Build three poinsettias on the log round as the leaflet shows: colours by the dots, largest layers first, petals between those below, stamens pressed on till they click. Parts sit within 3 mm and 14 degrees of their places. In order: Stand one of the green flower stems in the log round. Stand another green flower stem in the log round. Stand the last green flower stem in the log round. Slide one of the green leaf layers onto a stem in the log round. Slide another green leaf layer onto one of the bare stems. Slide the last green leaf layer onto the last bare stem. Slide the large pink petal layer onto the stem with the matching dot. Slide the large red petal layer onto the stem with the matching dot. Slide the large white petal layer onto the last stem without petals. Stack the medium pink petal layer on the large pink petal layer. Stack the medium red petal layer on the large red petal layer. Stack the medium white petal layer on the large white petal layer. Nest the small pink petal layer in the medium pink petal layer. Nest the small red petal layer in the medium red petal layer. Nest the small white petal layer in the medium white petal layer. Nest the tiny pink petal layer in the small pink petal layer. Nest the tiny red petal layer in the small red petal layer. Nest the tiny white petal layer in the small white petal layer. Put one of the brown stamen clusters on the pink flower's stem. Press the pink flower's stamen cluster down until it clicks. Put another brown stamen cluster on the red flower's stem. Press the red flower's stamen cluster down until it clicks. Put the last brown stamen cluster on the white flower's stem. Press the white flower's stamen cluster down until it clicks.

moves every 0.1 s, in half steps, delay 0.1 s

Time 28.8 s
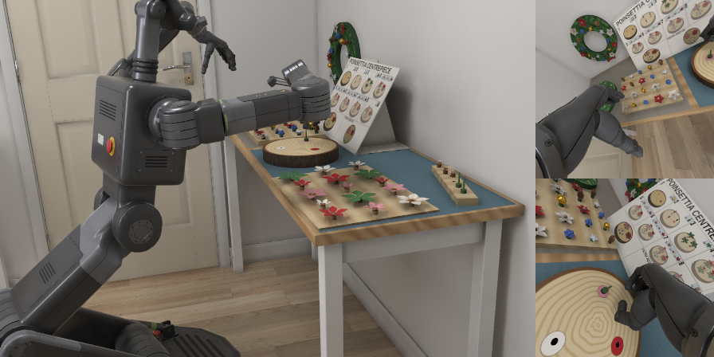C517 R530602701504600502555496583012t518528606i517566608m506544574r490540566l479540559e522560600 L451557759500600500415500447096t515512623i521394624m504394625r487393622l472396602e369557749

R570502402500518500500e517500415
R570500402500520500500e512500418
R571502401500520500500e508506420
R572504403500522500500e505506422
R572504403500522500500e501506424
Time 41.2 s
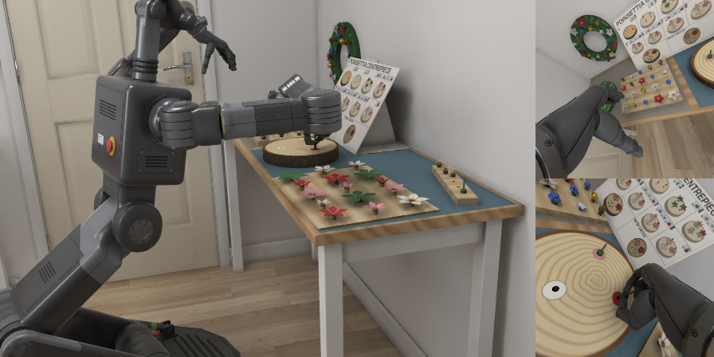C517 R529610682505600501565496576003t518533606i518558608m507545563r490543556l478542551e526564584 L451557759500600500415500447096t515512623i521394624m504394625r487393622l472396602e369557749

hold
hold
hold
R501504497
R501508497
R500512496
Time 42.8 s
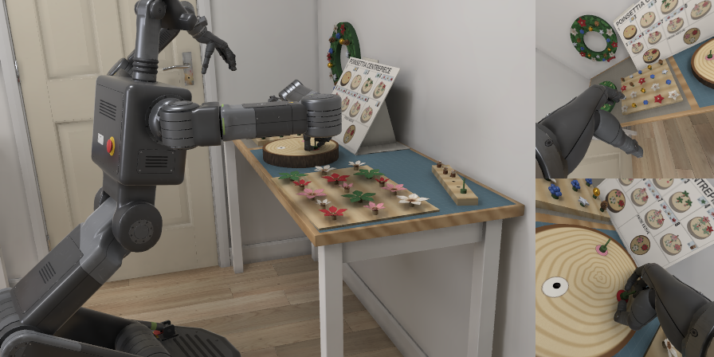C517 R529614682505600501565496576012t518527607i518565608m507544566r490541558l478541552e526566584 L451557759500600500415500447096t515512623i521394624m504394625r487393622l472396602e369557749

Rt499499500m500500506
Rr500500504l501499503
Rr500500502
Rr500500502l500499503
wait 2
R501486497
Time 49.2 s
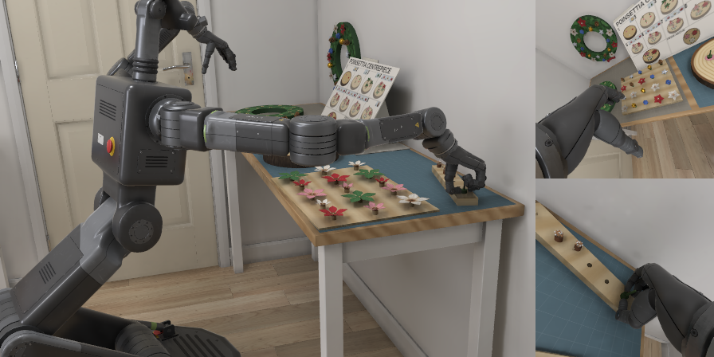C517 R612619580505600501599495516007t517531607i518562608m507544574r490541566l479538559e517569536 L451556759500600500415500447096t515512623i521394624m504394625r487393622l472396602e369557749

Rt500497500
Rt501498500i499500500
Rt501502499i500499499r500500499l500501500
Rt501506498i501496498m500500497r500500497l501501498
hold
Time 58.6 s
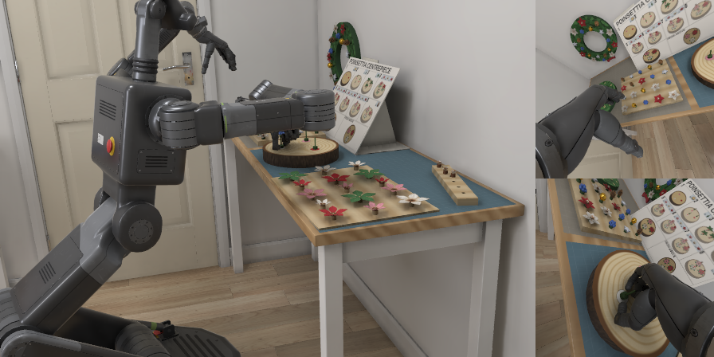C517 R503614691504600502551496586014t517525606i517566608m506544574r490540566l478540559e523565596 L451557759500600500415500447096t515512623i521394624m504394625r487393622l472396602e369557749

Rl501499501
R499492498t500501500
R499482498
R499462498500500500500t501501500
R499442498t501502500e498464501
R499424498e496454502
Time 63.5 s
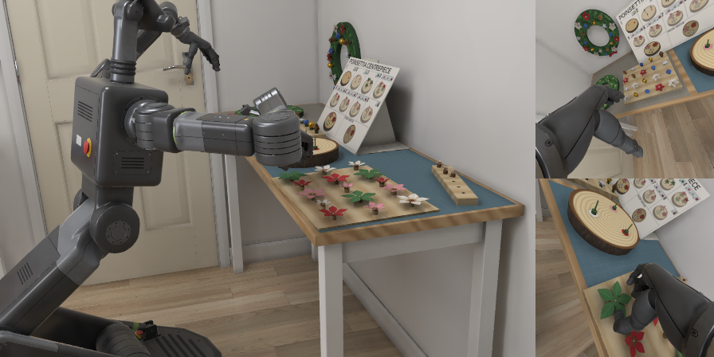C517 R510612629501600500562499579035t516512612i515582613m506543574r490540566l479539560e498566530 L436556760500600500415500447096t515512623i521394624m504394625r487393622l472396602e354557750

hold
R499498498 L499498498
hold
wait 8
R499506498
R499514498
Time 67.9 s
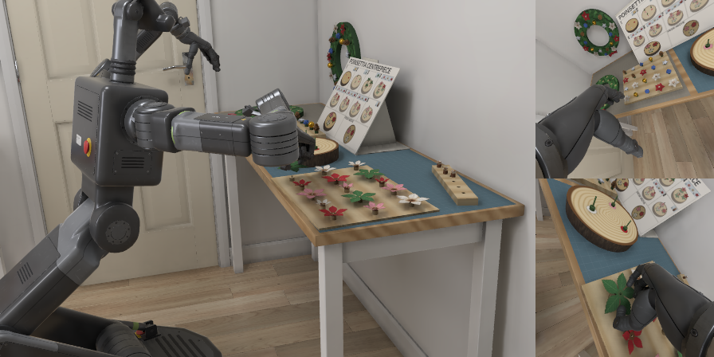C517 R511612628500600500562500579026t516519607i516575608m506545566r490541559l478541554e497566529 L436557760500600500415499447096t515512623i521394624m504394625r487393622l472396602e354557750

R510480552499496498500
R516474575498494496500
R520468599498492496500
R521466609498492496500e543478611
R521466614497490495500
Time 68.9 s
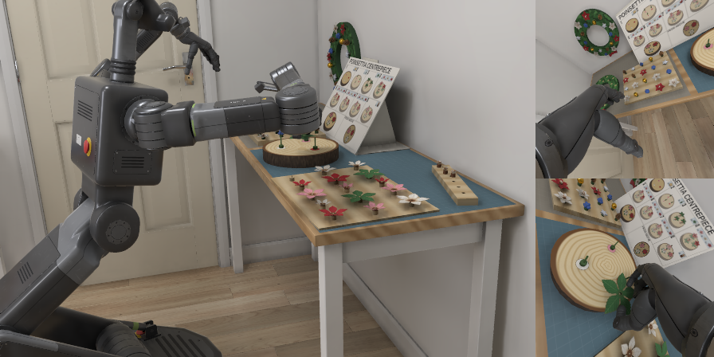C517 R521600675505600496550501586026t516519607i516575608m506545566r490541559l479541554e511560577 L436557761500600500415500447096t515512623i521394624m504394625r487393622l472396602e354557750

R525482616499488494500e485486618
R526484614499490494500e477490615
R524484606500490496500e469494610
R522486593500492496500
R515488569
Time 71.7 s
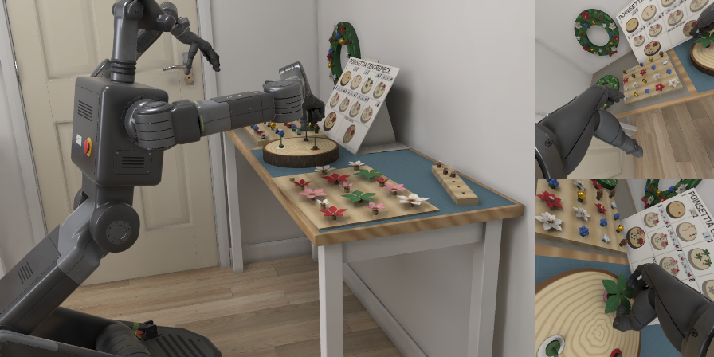C517 R526604708511599494542501591026t516519607i516574608m506545566r490541559l479541554e504561610 L436557761500600500415500447096t515512623i521394624m504394625r487393622l472396602e354557750

hold
R498506496
R498516496
R498524496
R501526497
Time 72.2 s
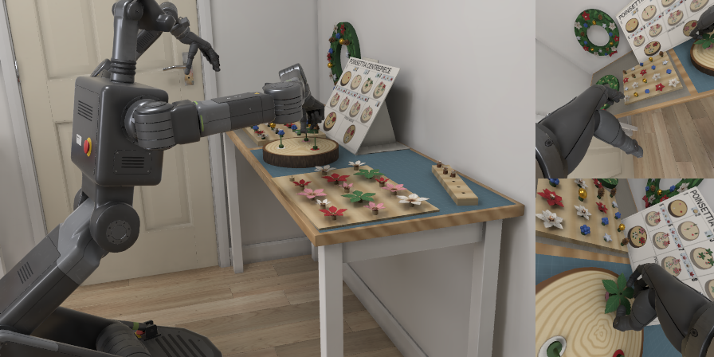C517 R526607708511599494542501591026t516519607i516574608m506545566r490541559l479541554e504562610 L436557761500600500415500447096t515512623i521394624m504394625r487393622l472396602e354557750

R501520497e499506503
R501514497r500501499
Rt500501501i500499501m500499502r500500501l501499501
Rt499497503i499504503m500499505r499500503l500500502
Rt498494505i499507505m500500506r500499504l500499505
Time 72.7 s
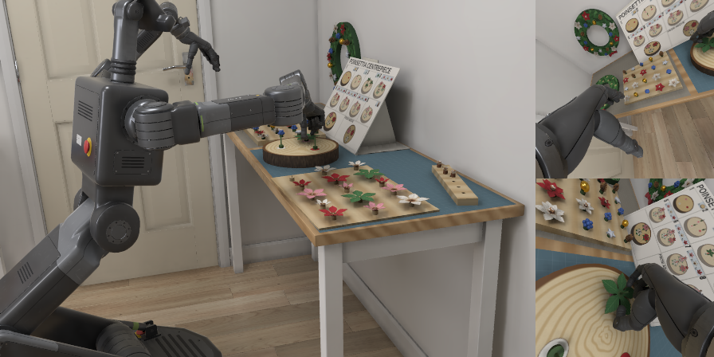C517 R526611708511599494542501591026t516518607i516574609m506544567r490541560l479540554e504564610 L436557760500600500415500447096t515512623i521394624m504394625r487393622l472396602e354557750

Rt498493504i499508504m500500506l500499504
Rt499494503r500500502
Rt500498501r500500502l500500501
Rr500500502l500500501
Rr500500502
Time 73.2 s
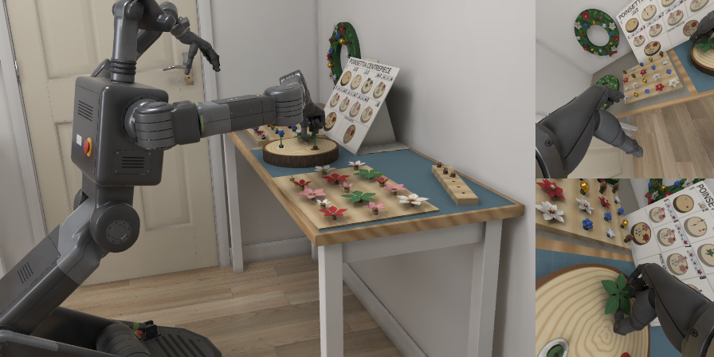C517 R526611708511599494542501591036t515512612i515582613m506544574r490541565l478539559e504564610 L436557760500600500415500447096t515512623i521394624m504394625r487393622l472396602e354557750

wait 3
R499492498
R499482498
R499466498
R501456493
R510454469501504502500
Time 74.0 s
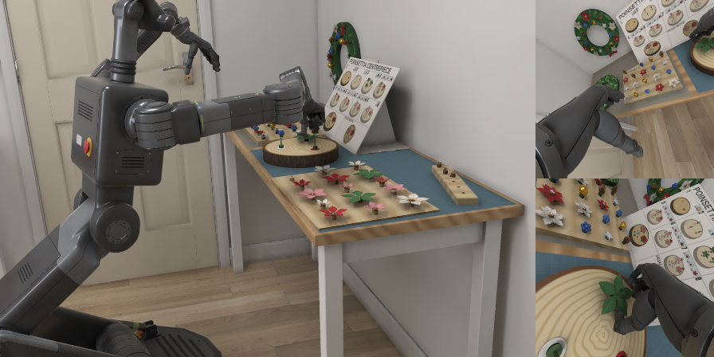C517 R526606708511599494542501591036t515512612i515582613m506544574r490541566l478539559e504562610 L436557761500600500415500447096t515512623i521394624m504394625r487393622l472396602e354557750

R524464439501510502500
R539476410502518504500e528486423
R548490392502522504500e529492407
R550498383502524504500e525498400
R550502383504524503500e519506398
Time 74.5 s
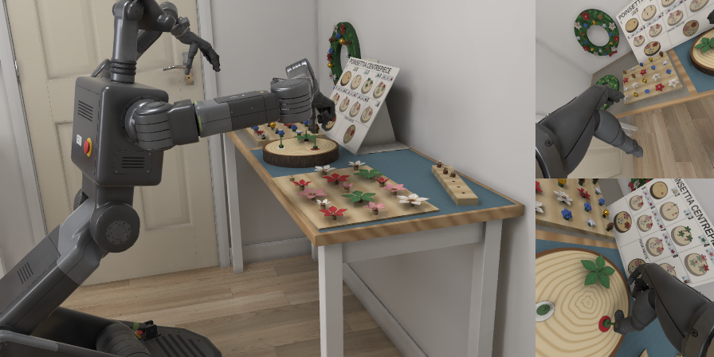C517 R534601691508600495553500585036t515512612i515582613m506544574r490541566l478539559e509559596 L436557760500600500415500447096t515512623i521394624m504394625r487393622l472396602e354557750

R549508386504528503500e513508404
R550516388505532504500e507510409
R548518389503532505500
R547520387503532505500
R548520384502530504500
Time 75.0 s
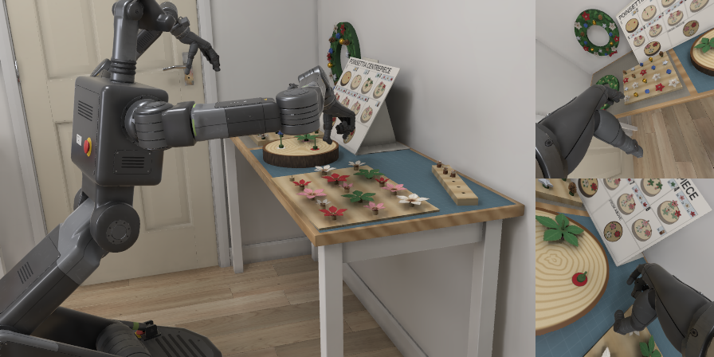C517 R546604664504600497572499570036t515512612i515582613m506544574r490541566l478539559e511561572 L436557760500600499415500447096t515512623i521394624m504394625r487393622l472396602e354557750

R549520386504530503500
R551520385504528503500e485510419
R549520386504528503500e482506426
R546518393502524504500e479506429
R541516404502520504500e480508443
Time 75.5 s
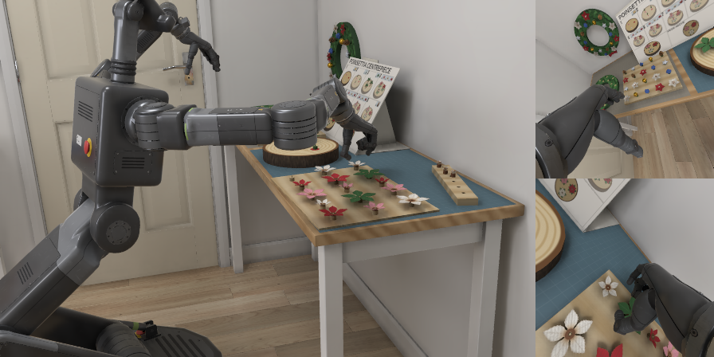C517 R557610637501600499586499551036t515512612i515582613m506544574r490541566l478539559e508564552 L436557760500600500415500447096t515512623i521394624m504394625r487393622l472396602e354557750

R529514429501514502500
R519504455
R506504478500504500500
R502500492
hold
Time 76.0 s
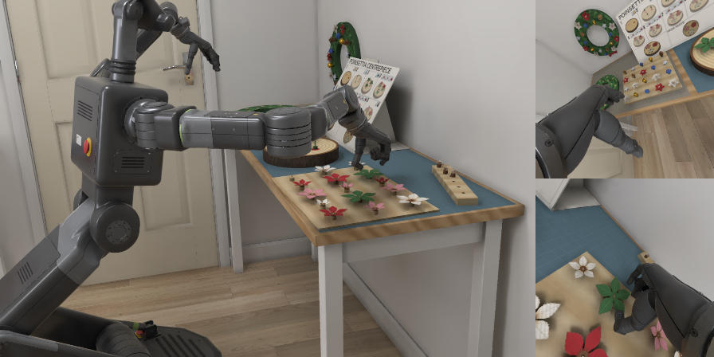C517 R563612624500600500590500543036t515512612i515582613m506544574r490541566l478539559e505566542 L436557760500600500415500447096t515512623i521394624m504394625r487393622l472396602e354557750

hold
hold
hold
hold
R497498499
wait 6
R500504500
R500512500
R500520500
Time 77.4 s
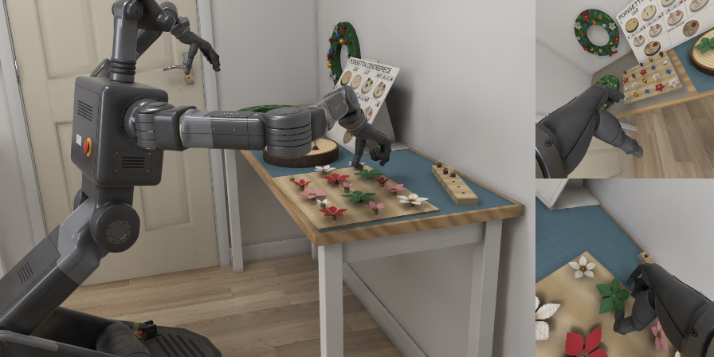C517 R563614624500600500590500543036t515512612i515582613m506544574r490541566l478539559e505566543 L436557760500600500415500447096t515512623i521394624m504394625r487393622l472396602e354557750

R499524498
R499522498
R497516499
R497508499
hold
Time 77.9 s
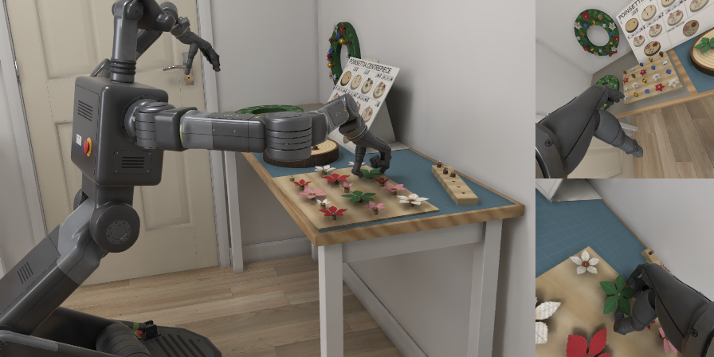C517 R563618624500600500590500543036t515512612i515582613m506544574r490541566l478539559e505568543 L436557760500600500415500447096t515512623i521394624m504394625r487393622l472396602e354557750

R499498498
hold
Rt501505494i501494494
Rt502511494i502489495
R499498498t500502500i500498500
Rt500503498i500497498m500500497r500500497l501500498
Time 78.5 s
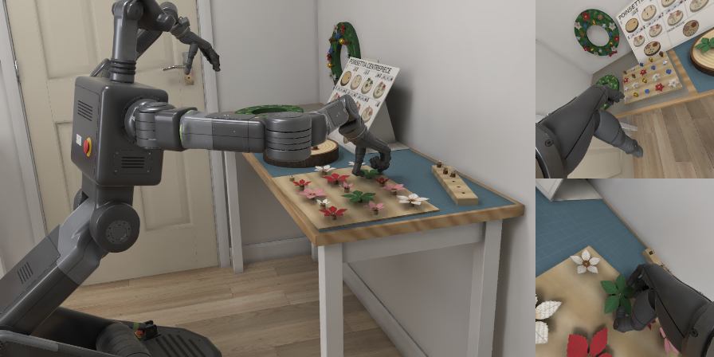C517 R563618624500600500590500543026t516518608i516575609m506544574r490541566l478539559e505568543 L436557760500600500415500447096t515512623i521394624m504394625r487393622l472396602e354557750

Rt500504498i500496498
Ri501495497m500500497r500500497l501500497
Rm500500497r500500497
Rm500500497l500500498
R499494498m500500497r500501497l500500498
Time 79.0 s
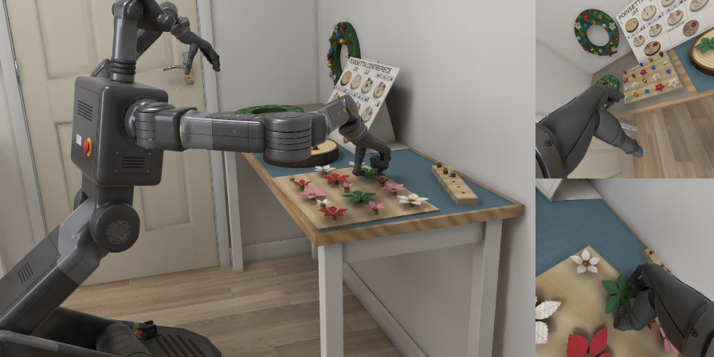C517 R563618624500600500590500543025t516519607i516575608m506544570r490540562l479539556e505568543 L436557760500600500415500447096t515512623i521394624m504394625r487393622l472396602e354557750

R499490498m500500497l500501498
R499482498
R499476498
R497472499
R497470499
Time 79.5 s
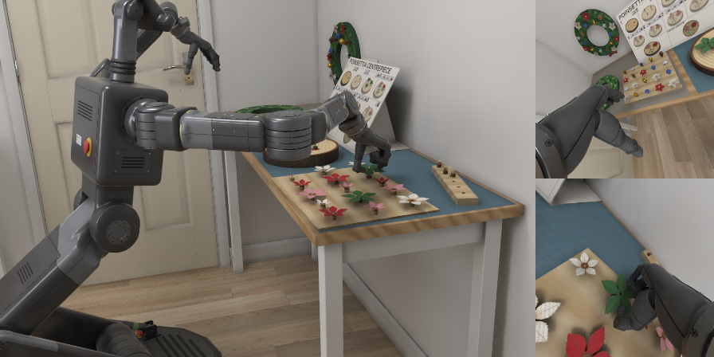C517 R563615624500600500590500543025t516519607i516575608m506544566r490541559l479540554e505567542 L436557760500600500415500447096t515512623i521394624m504394625r487393622l472396602e354557750

R499474498500498500500
R499484498
hold
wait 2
R494496510500498500500
R487492523500494500500
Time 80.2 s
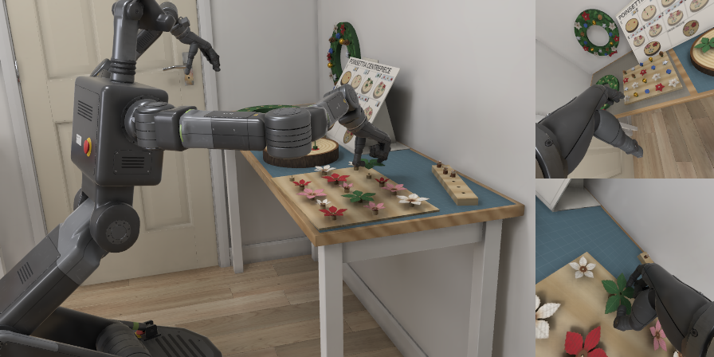C517 R563612624500600500590500543025t516519607i516575608m506544566r490541559l479540554e505566543 L436557760500600500415500447096t515512623i521394624m504394625r487393622l472396602e354557750

R476484547499486498500e511490528
R465480569499478498500e515486540
R455474589498472496500e518486554
R449474599496466497500e520488565
R446470605496462497500e518488570
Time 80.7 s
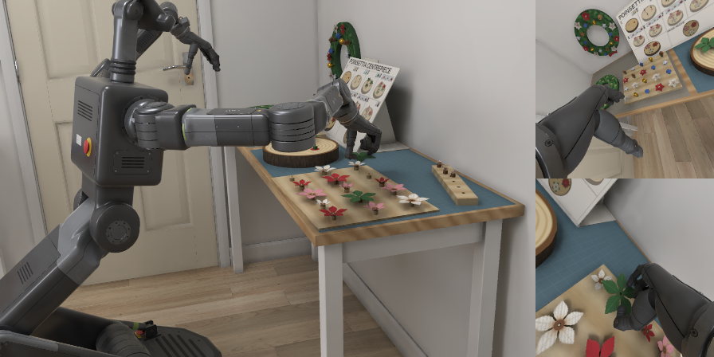C517 R557609637501600499584500555025t516519607i516575608m506544566r490541559l479540554e508564549 L436557760500600500415499447096t515512623i521394624m504394625r487393622l472396602e354557750

R448472604496458497500e515488574
R451474593498458496500e513490568
R457476583498460496500
R460478577498464496500
R460478577498470496500
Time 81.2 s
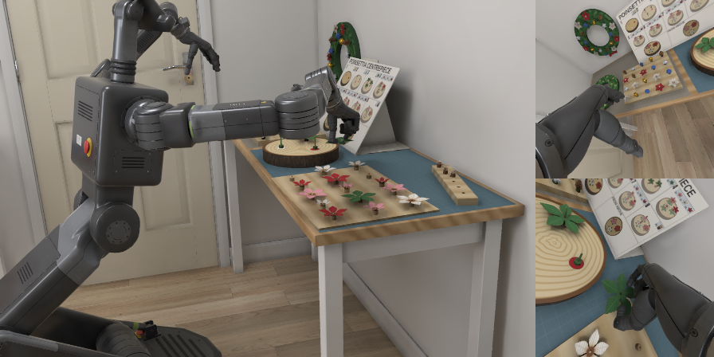C517 R544602662505600496559500581025t516519607i516575608m506544566r490541559l479540554e511561569 L436557761500600500415500447096t515512623i521394624m504394625r487393622l472396602e354557750

R458478578499476498500
R460480577499482498500
R469482560500488500500e495486557
R478488539500492500500
R490492515
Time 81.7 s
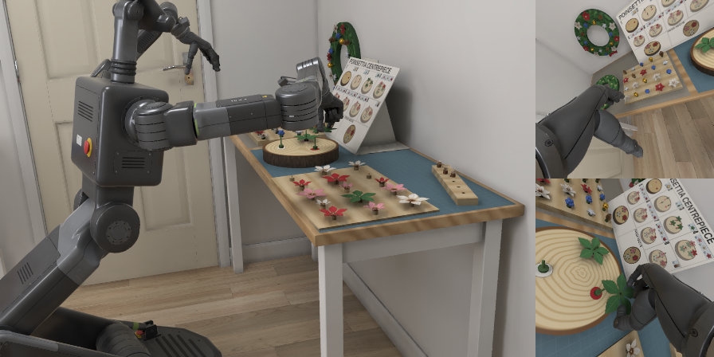C517 R536598680506600496544501590025t516519607i516575608m506544566r490541559l479540554e511558583 L436557761500600500415499447096t515512623i521394624m504394625r487393622l472396602e354557750

hold
hold
hold
R499498498
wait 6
R500498496
hold
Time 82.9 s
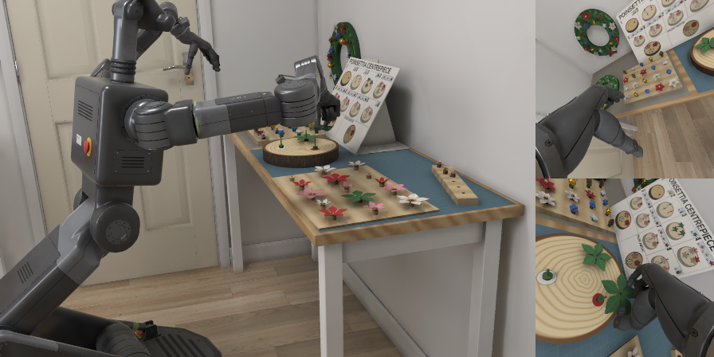C517 R535598681507600496543501590025t516519607i516575608m506544566r490541559l479540554e511558584 L436557761500600500415500447096t515512623i521394624m504394625r487393622l472396602e354557750

hold
R501498497
hold
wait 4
R491504496
R482512496
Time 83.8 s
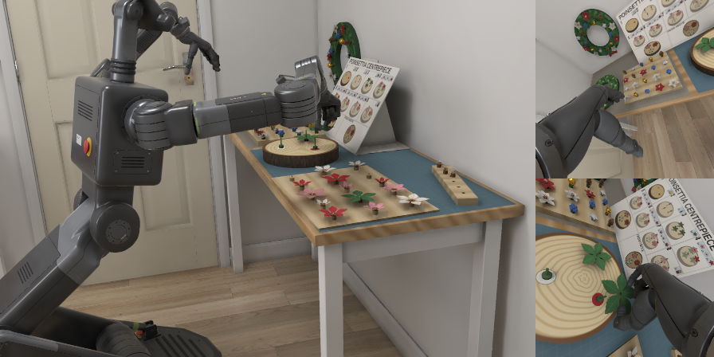C517 R535598681507600496543501590025t516519607i516575608m506544566r490541559l479540554e511559583 L436557761500600500415500447096t515512623i521394624m504394625r487393622l472396602e354557750

R477518495500498500500
R479520495
R486520496
R494518497
R499512498
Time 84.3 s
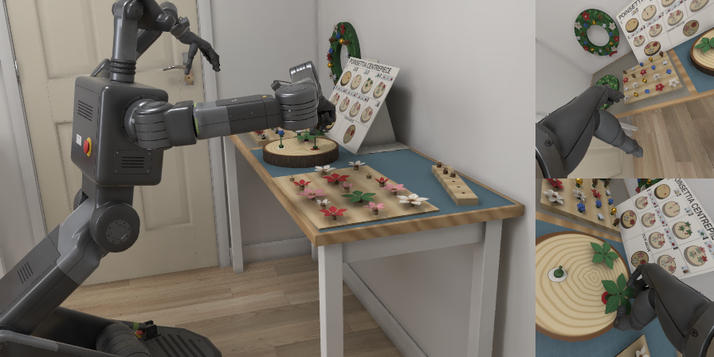C517 R531602681507600496543501590025t516519607i516575608m506544566r490541559l479540554e511560582 L436557760500600500415500447096t515512623i521394624m504394625r487393622l472396602e354557750

R501508497
R501504497
hold
hold
hold
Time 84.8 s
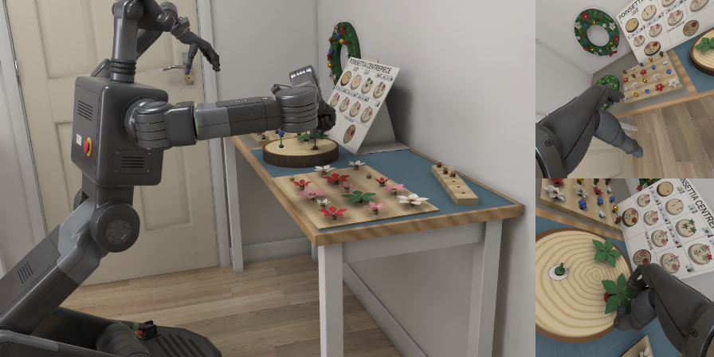C517 R531604681507600496543501590025t516519607i516575608m506544566r490541559l479540554e511562582 L436557760500600500415500447096t515512623i521394624m504394625r487393622l472396602e354557750

hold
R499506498
R499516498
R498526496
R498526496
R501520497
R499512498
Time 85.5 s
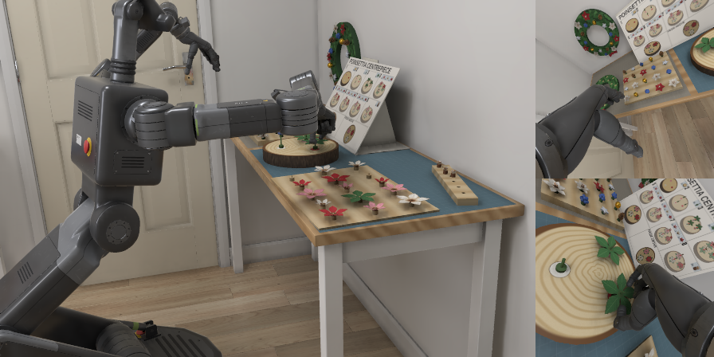C517 R531609681506600496543501590025t516519607i516575608m506544566r490541559l479540554e511564582 L436557761500600500415500447096t515512623i521394624m504394625r487393622l472396602e354557750

R499506498t500501501i500499501m500500502r499500501l500500501
Rt499496503i499504503m500500505r500498503l500499503
Rt499493505i499507505m500500507r500497504l500499504
Rt499492504i499508504m500500506r500498504l500500503
Rt499494503r500500502l500500502
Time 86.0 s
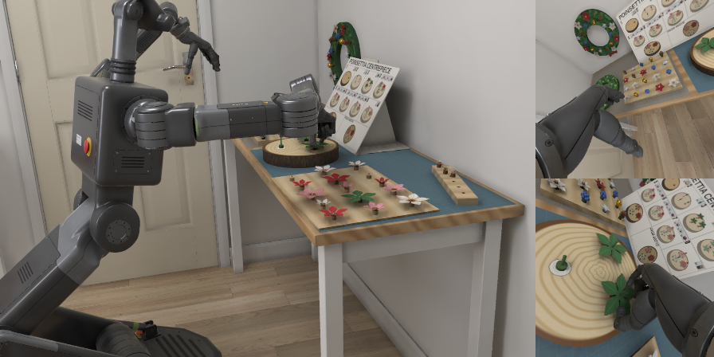C517 R531611681507600496543501590029t515516610i516578611m506543571r490539562l478540557e511565582 L436557760500600500415500447096t515512623i521394624m504394625r487393622l472396602e354557750

Rt500498501r500501501
Rr500501501
Rl501500501
Rr500501502
Rl500499501
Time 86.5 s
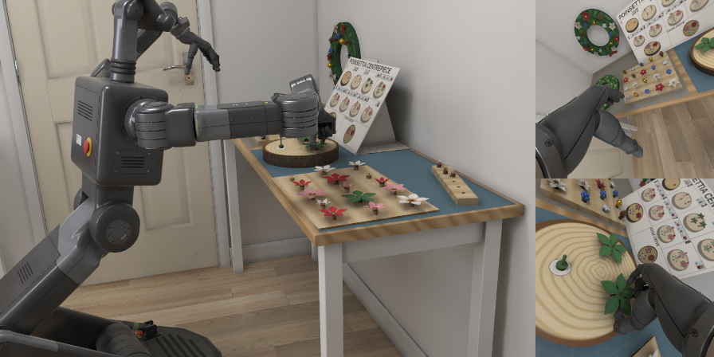C517 R531611681507600496543501590036t515512612i515582613m506543574r490540566l479540559e511565582 L436557761500600500415500447096t515512623i521394624m504394625r487393622l472396602e354557750

hold
R501494497
R499488498
R499478498
R498468496
R500460488500502500500e500476496
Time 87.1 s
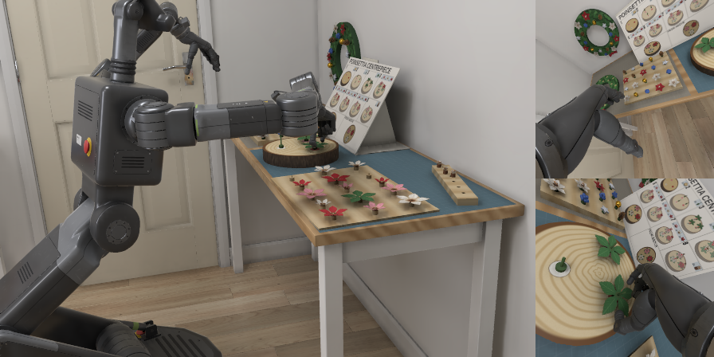C517 R531608681507600496543501590036t515512612i515582613m506543574r490540566l478539560e511564582 L436557761500600500415500447096t515512623i521394624m504394625r487393622l472396602e354557750

R503458473500506500500
R510468447502512499500
R514488417503520501500
R519504394503528501500
R520512382501532502500
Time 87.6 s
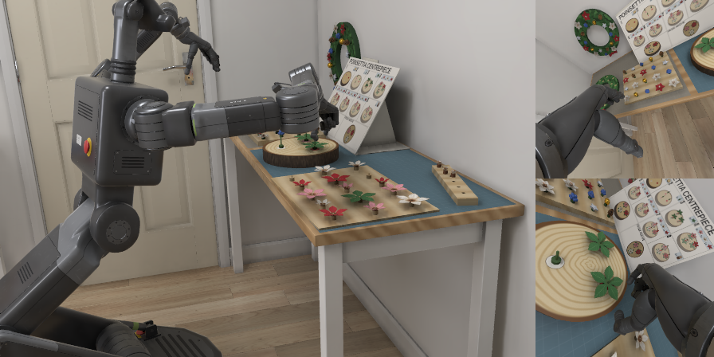C517 R534603667506600496554500584036t515512612i515582613m506543574r490540566l478539560e511561569 L436557760500600499415500447096t515512623i521394624m504394625r487393622l472396602e354557750

R519510385501534502500e486502405
R519510385501536502500e481498408
R519510385503536501500
R518512383501538502500
R520512382502540504500
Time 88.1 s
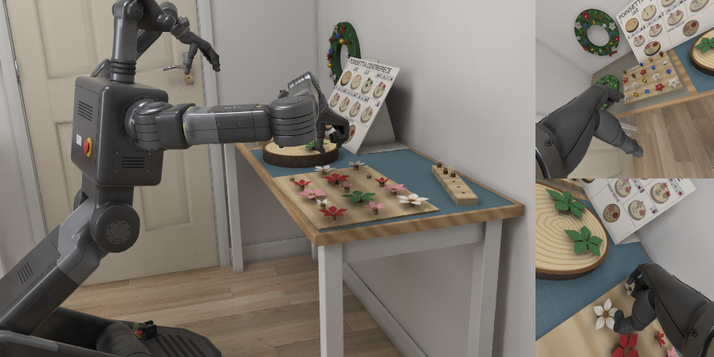C517 R538605642505600497574499567036t515512612i515582613m506543574r490540566l478539560e508562551 L436557760500600499415500447096t515512623i521394624m504394625r487393622l472396602e354557750

R519510385502540504500
R521510384503540501500
R519510385503538501500
R519510385501538502500
R519510385501536502500
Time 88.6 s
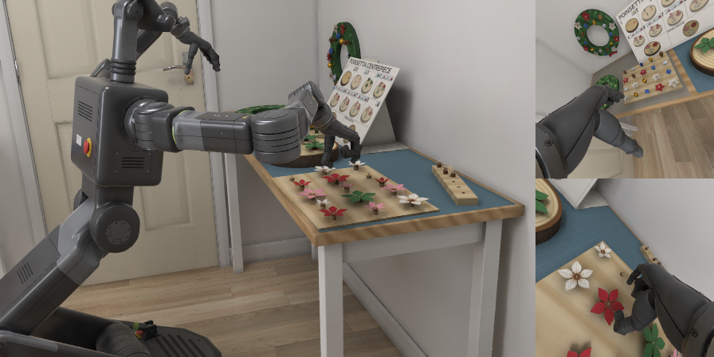C517 R543609612502600499593499537036t515512612i515582613m506543574r490540566l478539560e496565527 L436557760500600500415500447096t515512623i521394624m504394625r487393622l472396602e354557750

R519510385501536502500
R521512384503534501500
R517510390501530502500
R516508400501526502500
R513506420501520502500
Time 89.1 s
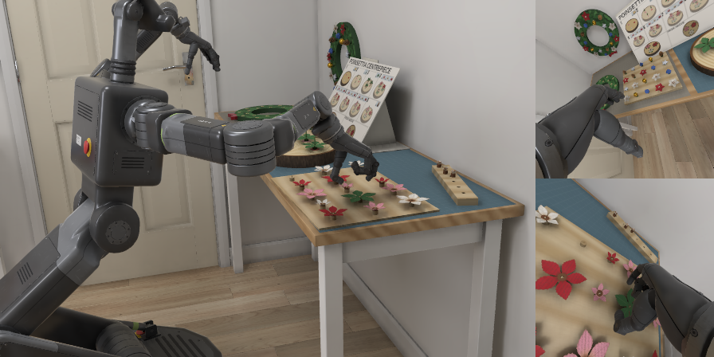C517 R547611585500600500599500511036t515512612i515582613m506543574r490540566l478539560e483566513 L436556760500600500415500447096t515512623i521394624m504394625r487393622l472396602e354557750

R509504445500514500500
R503500469
hold
R500498496
hold
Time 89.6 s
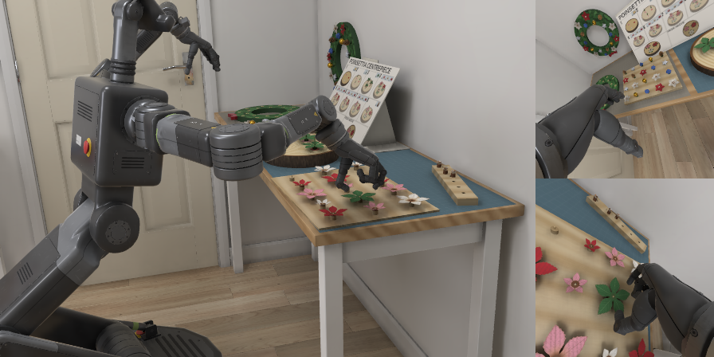C517 R549612577500600500600500505036t515512612i515582613m506543574r490540566l478539560e480566510 L436557760500600500415500447096t515512623i521394624m504394625r487393622l472396602e354557750

hold
hold
hold
R496498502
hold
R496498502
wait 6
R499506498
R499512498
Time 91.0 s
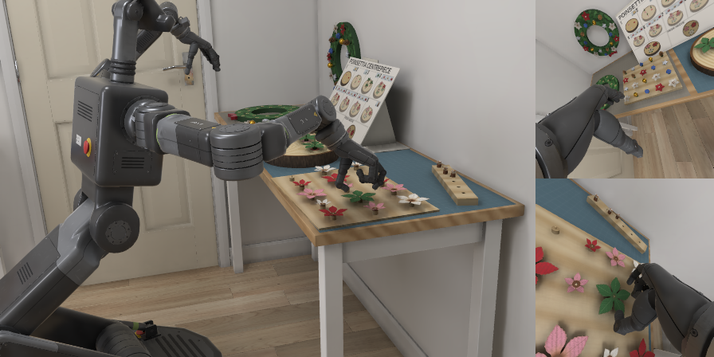C517 R548612578500600500600500505036t515512612i515582613m506543574r490540566l478539560e480566510 L436557760500600500415500447096t515512623i521394624m504394625r487393622l472396602e354557750

R499522498
R500522500
R497522499
R498516501
hold
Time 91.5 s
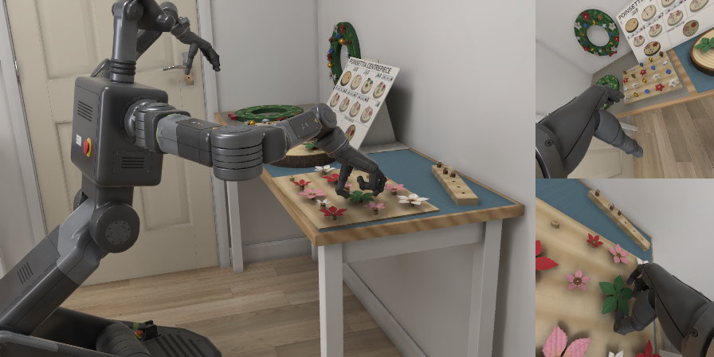C517 R548618578500600500600500505036t515512612i515582613m506543574r490540566l478539560e480567510 L436557760500600500415500447096t515512623i521394624m504394625r487393622l472396602e354557750

R499502498
hold
Rt501506494i501494495
Rt502511494i502489495
Rt500502500i500498500r500500499
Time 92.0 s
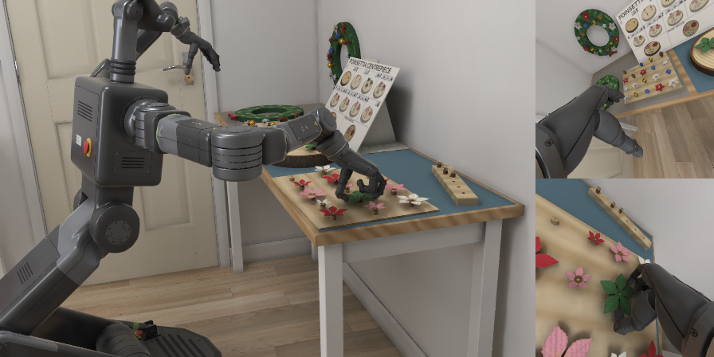C517 R548619578500600500600500505034t515513611i516581612m506543574r490540566l478539560e480567510 L436557760500600500415500447096t515512623i521394624m504394625r487393622l472396602e354557750

Rt500502499i500498498m500500497r500500497l501501498
Rt500504498i500496498
Ri501495497m500500497r500500497l501501497
R498496501m500500497r500500497
R498490501m500500497l500500498
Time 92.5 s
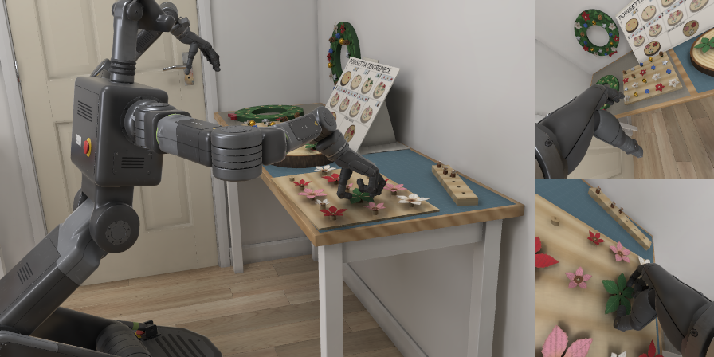C517 R548619578500600500600500505025t516519607i516575608m506544571r490540563l479540557e480567510 L436557760500600500415500447096t515512623i521394624m504394625r487393622l472396602e354557750

R498482501m500500497r500500497l500500498
R499476498m500500497r500501498l500500498
R499472498
R499468498
R497474499
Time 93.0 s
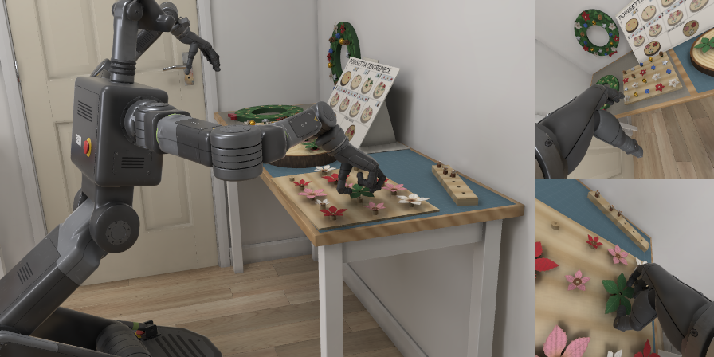C517 R548615578500600500600500505025t516519607i517575608m506544567r490541560l479540554e480567510 L436557760500600500415500447096t515512623i521394624m504394625r487393622l472396602e354557750

hold
hold
hold
R495496512500498500500
R489492526500494500500
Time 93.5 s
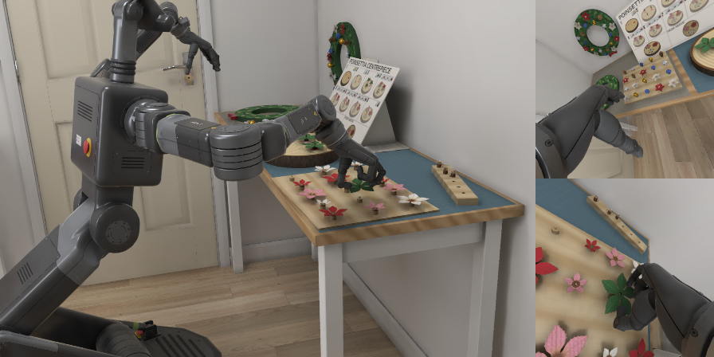C517 R548612578500600500600500505025t516519607i517575608m506544566r490541560l479540554e480566510 L436557760500600500415500447096t515512623i521394624m504394625r487393622l472396602e354557750

R480488555500488500500
R471486575499484498500e536490528
R463484598499478498500e545488541
R458482610497472499500
R455484614497468499500
